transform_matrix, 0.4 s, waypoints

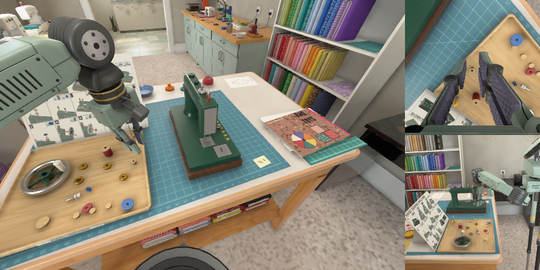R 587 53 162, 5 -7 -100, -69 71 -8, 19. Base. Head -17 43. Camera 235 -24 482, 70 -22 -68, -30 -96 0
matrix: -0.718 -0.695 0.046 0.587 -0.696 0.714 -0.072 0.053 0.017 -0.084 -0.996 0.162; gripper: 0.019
base: 0.000 0.000 0.000
head: -0.300 0.752

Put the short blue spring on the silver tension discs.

matrix: -0.322 -0.946 0.032 0.584 -0.945 0.319 -0.071 0.139 0.057 -0.053 -0.997 0.117
